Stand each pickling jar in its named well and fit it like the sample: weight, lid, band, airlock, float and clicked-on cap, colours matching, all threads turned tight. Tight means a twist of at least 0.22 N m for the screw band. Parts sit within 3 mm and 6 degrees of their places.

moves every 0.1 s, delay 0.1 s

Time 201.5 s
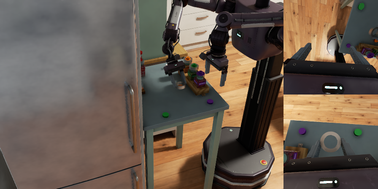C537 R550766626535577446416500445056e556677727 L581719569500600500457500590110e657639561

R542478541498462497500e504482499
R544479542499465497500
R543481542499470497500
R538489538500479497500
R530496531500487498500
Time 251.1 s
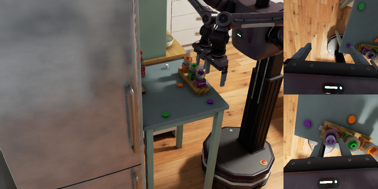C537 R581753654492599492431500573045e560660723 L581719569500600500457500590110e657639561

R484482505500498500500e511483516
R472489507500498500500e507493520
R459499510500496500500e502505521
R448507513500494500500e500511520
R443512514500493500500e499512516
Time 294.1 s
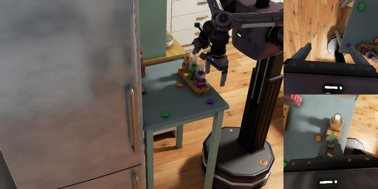C537 R573743674473590534580500561017e580633707 L582719569500600500457500590110e656639561

R501508501
R501509501
R501509501
R501509501
R501508501
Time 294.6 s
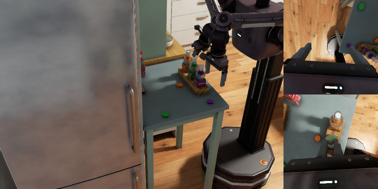C537 R573748675473590535580500561017e578635704 L581719569500600500457500590110e656639561

R501506501
hold
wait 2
R501499501500500500535
hold
hold
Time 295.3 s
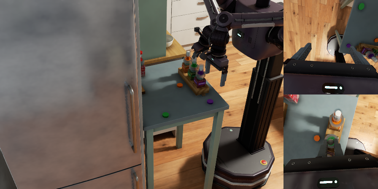C537 R574750675473590535580500561017e576637703 L582719569500600500457500590110e656639561

hold
hold
hold
hold
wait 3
R500493501499501499500
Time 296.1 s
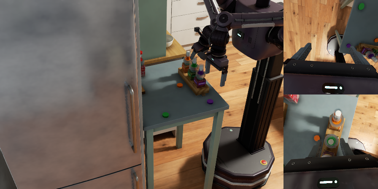C537 R573750674473590535580500561052e576637702 L582719569500600500457500590110e656639561

R499485500499503499500
R495483500499505499500
R491485498498506499500e504495510
R481490495497510499500e500499508
R472496491496514498500e494506503
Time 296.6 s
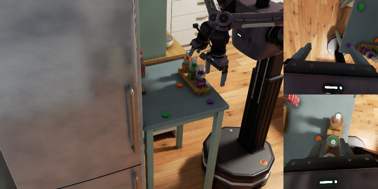C537 R571744674477591534583500555052e578634708 L582719569500600500457500590110e656639561

R469506490495517497500
R470515490494519498500
R476526492494522498500
R483536493493525499500
R489544495491527500500e471541508
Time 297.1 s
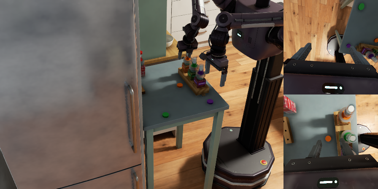C537 R556749668493595531597499524052e571642709 L581719569500600500457500590110e656639561

R494548496490528500500e470550516
R498552498491527501500e473554518
R500553499492525502500e479554517
R501546499494519502500e487542510
R501537499496513502500e492531504
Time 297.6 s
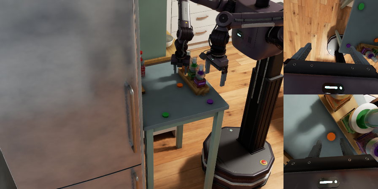C537 R552774666504598518598500478052e557667717 L581719569500600500457500590110e657639561

R502526499497507501500e495525503
R502519500e497519500
R501511501e498513500
R501505500500500501500
R501502500
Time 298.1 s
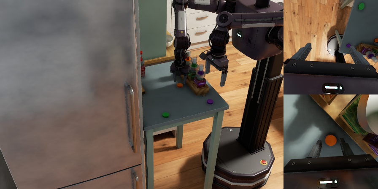C537 R552790666505599511592500462052e554680719 L582719569500600500457500590110e657639561

R501500500500500500500
R501499501
hold
R501500501
R501503500
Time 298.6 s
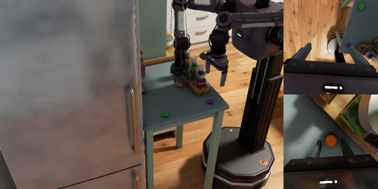C537 R552791666504599511592500461052e554680719 L581719569500600500457500590110e657639560

R501508500
R501510501
R501509501
R501506501
R501504500
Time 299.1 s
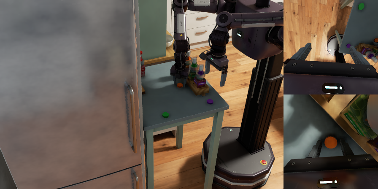C537 R552796666505599511592500461052e554683718 L581719569500600500457500590110e657639561

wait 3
R501499501500500500460
R500499501500500500460
R500499501500500500460
hold
hold
